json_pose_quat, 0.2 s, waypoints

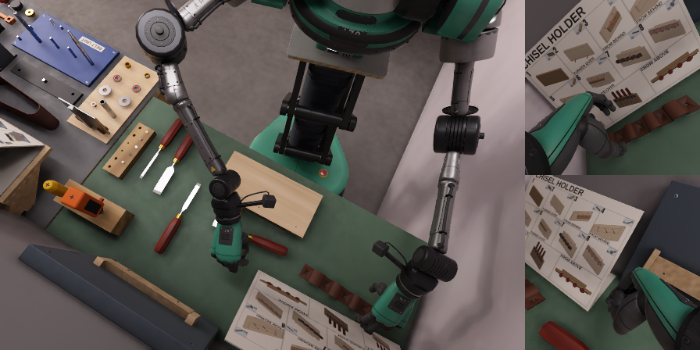R 632 -111 921, 20 34 -92, 98 0 21, 0, tips 21 44 81, 17 47 124, 6 44 74, -10 40 66, -22 38 60. L 655 212 907, 3 -7 -100, -97 25 -5, 62, tips 15 -9 124, 24 -86 125, 6 -86 125, -10 -40 66, -22 -39 59. Base. Camera 679 -84 1732, -33 -5 -94, -25 97 4
{"right": {"position": [0.632, -0.111, 0.921], "rotation": [0.049, -0.680, -0.705, -0.195], "gripper": 0.000, "thumb": [0.021, 0.044, 0.081], "index": [0.017, 0.047, 0.124], "middle": [0.006, 0.044, 0.074], "ring": [-0.010, 0.040, 0.066], "little": [-0.022, 0.038, 0.060]}, "left": {"position": [0.655, 0.212, 0.907], "rotation": [0.010, 0.612, -0.790, 0.037], "gripper": 0.062, "thumb": [0.015, -0.009, 0.124], "index": [0.024, -0.086, 0.125], "middle": [0.006, -0.086, 0.125], "ring": [-0.010, -0.040, 0.066], "little": [-0.022, -0.039, 0.059]}, "base": [0.000, 0.000, 0.000]}

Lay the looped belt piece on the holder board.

{"right": {"middle": [0.007, 0.044, 0.074]}, "left": {"position": [0.660, 0.207, 0.885], "rotation": [0.000, 0.595, -0.804, 0.003], "gripper": 0.047, "thumb": [0.016, -0.021, 0.123], "index": [0.024, -0.079, 0.125], "middle": [0.006, -0.079, 0.124], "ring": [-0.010, -0.040, 0.065], "little": [-0.021, -0.039, 0.058]}}
